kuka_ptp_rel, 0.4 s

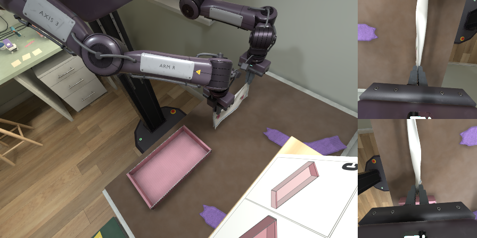R joints 47 -12 -65 38 -67 -49 29, 460 95 150, 0 1 -100, 100 0 0, 8. L joints 12 13 12 73 -76 -79 -29, 461 311 151, 0 1 -100, -100 0 0, 2. Torso joints 935. Base. Camera 696 -232 736, -47 27 -84, 68 72 -14

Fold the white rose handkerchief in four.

R: PTP_REL {A1 0.03, A2 -0.14, A3 0.00, A4 -0.19, A5 0.06, A6 -0.02, A7 -0.05}
R: GRIP(4.6)
L: PTP_REL {A1 0.02, A2 0.07, A3 0.03, A4 -0.08, A5 0.01, A6 0.09, A7 -0.06}
L: GRIP(0.0)
SET_base({forward 0.0, left -38.5, turn_left 0.10})
